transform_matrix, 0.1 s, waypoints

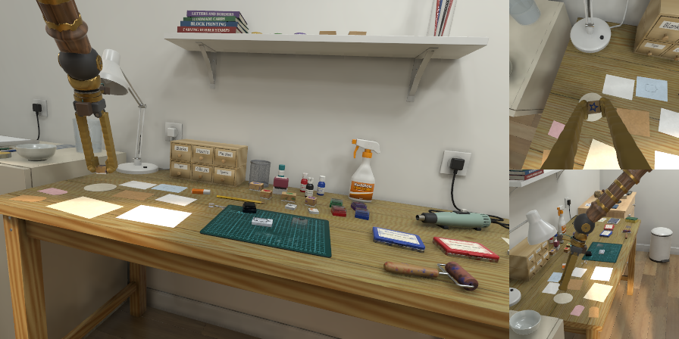R 914 378 78, 32 11 -94, 36 -93 1, 30. Camera 191 -308 282, 95 24 -20, 26 -96 8
matrix: 0.877 0.361 0.318 0.914 0.342 -0.933 0.114 0.378 0.337 0.008 -0.941 0.078; gripper: 0.030

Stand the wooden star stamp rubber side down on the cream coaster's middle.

matrix: 0.875 0.364 0.319 0.914 0.342 -0.931 0.124 0.388 0.342 0.001 -0.940 0.068; gripper: 0.022
